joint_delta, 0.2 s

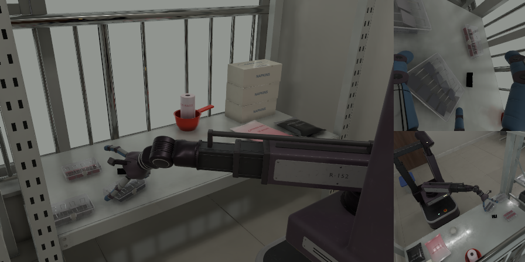R joints -48 54 75 -32 -44 102, 619 492 61, 76 28 -59, 58 -71 40, 142, tips 0 -94 139, 82 47 139, -82 47 139. Torso joints 126. Camera -299 784 636, 77 -49 -41, -54 -84 0

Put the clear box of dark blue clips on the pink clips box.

R506504504528485478500t500499501i500500500m500500500
